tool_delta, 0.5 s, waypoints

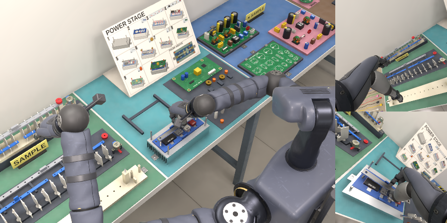R 50 1244 1022, 1 100 3, -68 -1 74, 2, tips 15 35 124, 16 59 125, 6 45 63, -10 43 56, -21 40 52. L -287 980 741, 0 100 0, 77 0 -64, 96, tips 15 12 123, 21 -106 124, 4 -106 125, -13 -107 122, -28 -104 102. Base. Camera 1333, 1 75 66, 100 -1 0

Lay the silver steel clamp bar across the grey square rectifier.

R500500504499495500498t501512496i502489496m500500500r500500500l500501500 L500500500 B500500500
